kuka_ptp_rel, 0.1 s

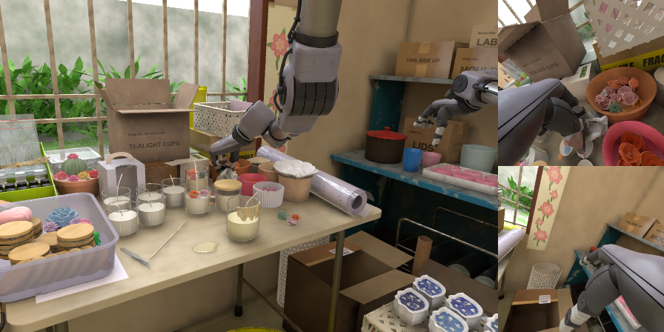R joints -10 6 112 9 -46 13, 484 -277 214, 32 19 -93, 94 -14 30, 96, tips 15 -12 123, 26 105 124, 5 106 125, -16 106 122, -40 102 103. L joints 16 -3 54 -46 -46 84, 564 314 72, 18 -2 -98, -56 -82 -9, 0, tips 15 -40 125, 21 -52 126, 5 -50 125, -12 -43 56, -28 -40 51. Torso joints 588. Base. Camera -472 408 388, 95 -15 -27, -15 -99 4

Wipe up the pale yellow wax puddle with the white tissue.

L: PTP_REL {A1 -1.64, A2 -0.09, A3 6.18, A4 4.00, A5 -3.12, A6 -5.56}
